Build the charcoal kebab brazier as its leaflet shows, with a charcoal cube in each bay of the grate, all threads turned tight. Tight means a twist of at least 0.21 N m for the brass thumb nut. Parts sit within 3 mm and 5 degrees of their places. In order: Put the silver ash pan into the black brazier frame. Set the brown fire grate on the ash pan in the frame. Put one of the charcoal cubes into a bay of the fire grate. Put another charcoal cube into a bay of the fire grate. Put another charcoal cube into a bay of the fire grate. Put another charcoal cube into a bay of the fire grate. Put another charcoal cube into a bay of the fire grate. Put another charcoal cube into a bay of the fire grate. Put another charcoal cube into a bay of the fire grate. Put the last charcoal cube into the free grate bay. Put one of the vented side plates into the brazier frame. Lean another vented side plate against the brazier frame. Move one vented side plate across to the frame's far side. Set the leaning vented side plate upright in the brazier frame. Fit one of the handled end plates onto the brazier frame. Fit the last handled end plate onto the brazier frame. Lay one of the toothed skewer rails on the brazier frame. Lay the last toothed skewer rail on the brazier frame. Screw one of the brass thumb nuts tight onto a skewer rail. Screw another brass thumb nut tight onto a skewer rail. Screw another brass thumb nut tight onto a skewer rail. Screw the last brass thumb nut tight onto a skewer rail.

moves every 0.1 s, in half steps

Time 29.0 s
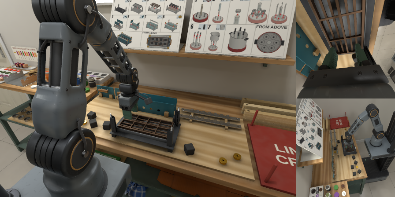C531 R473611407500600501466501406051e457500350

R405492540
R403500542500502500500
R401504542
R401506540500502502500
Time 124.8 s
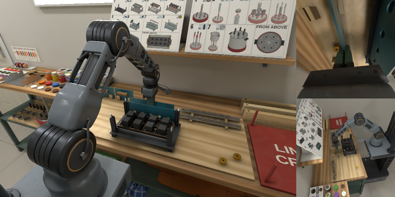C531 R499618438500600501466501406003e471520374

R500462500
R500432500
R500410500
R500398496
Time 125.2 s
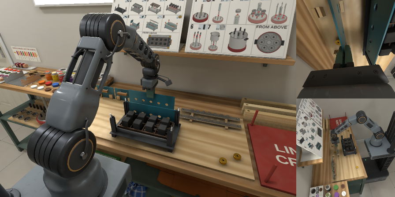C531 R499604438500600501466501406003e469515370

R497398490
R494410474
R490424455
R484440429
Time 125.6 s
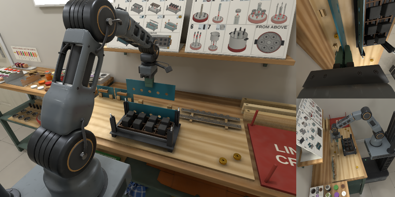C531 R498588433500600501466501406003e465506361

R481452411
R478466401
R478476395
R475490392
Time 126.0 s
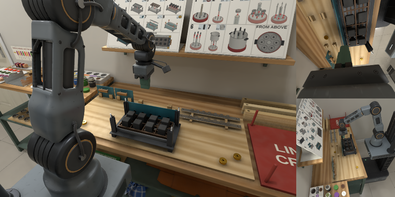C531 R493579410500600502466502406000e458497342

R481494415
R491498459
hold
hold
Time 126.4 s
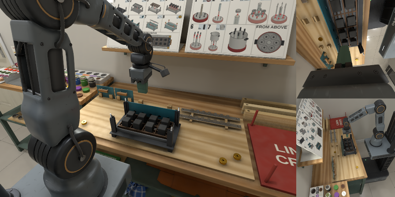C531 R491579402500600501466501406000e453495333

hold
R507508509500500500522
R514518523
R521534538
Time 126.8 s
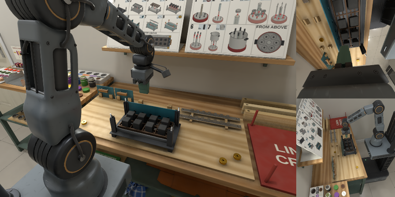C531 R493581405500600501466501406000e455495336

R528546550
R528556550
R525558542
R516550527
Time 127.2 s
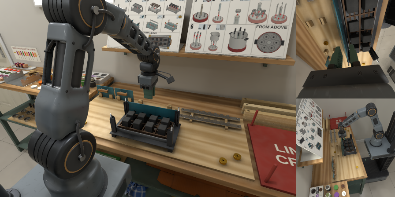C531 R498593415500600501466501406022e462500349

R507536513
R500518504
hold
R500500500
hold
R500502500
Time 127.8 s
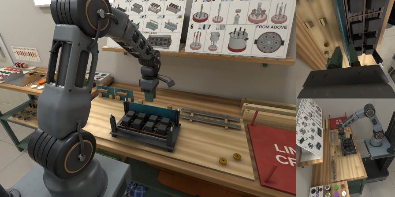C531 R499596416500600501466501406022e464502352

R502518500
R502538500
R502554500
R500558500
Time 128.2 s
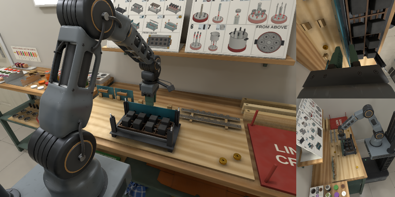C531 R499603416500600501466501406022e466504355

R500550498
R500536500
R500518500
hold
